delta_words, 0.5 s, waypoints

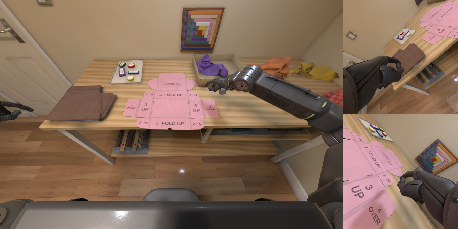R 211 399 452, -5 99 13, -35 -14 92, 0, tips 28 66 79, 24 92 102, 4 34 54, -8 32 49, -19 31 46. L -472 285 188, 0 100 0, 0 0 -100, 0, tips 27 -66 79, 24 -92 102, 5 -34 54, -8 -32 50, -19 -32 46. Base. Head 0 52. Camera 1294, 0 79 62, 100 0 0

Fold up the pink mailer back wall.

R left 1t500500500i500500500m500499500r500500500l500500500 L right 58 down 83 away 131 tipaway 2 cw 7 tipright 5t500500500i500500500m500500500r500501501l500500500 B500500500
